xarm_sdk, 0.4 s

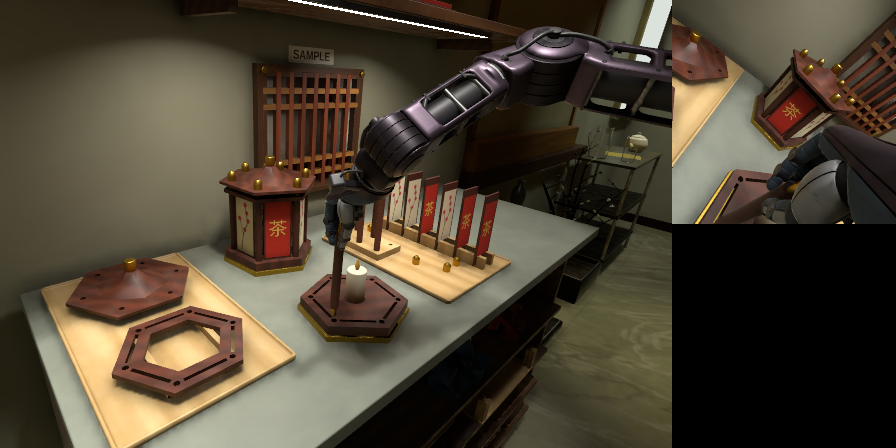R 601 12 184, 3 -2 -100, 86 -51 3, 7, tips 14 29 104, 20 47 105, 4 51 105, -8 36 47, -18 35 43. Base. Camera 321 520 446, 46 -81 -37, -86 -51 6
arm.set_servo_cartesian([600.6, 11.7, 184.4, 178.0, 0.0, 59.0])
arm.set_gripper_position(75)
arm.move_thumb(14.0, 29.2, 104.2)
arm.move_index(19.9, 47.1, 105.2)
arm.move_middle(4.3, 50.6, 105.0)
arm.move_ring(-8.5, 35.7, 47.3)
arm.move_little(-18.1, 34.6, 42.8)
base.move(0.0, 0.0, 0.0)

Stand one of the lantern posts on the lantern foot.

arm.set_servo_cartesian([600.0, 13.8, 181.6, 178.6, 0.8, 59.0])
arm.set_gripper_position(0)
arm.move_thumb(15.1, 42.3, 99.9)
arm.move_index(18.5, 41.0, 103.0)
arm.move_middle(4.7, 43.0, 101.7)
arm.move_ring(-8.8, 35.1, 47.1)
arm.move_little(-17.8, 34.7, 42.7)
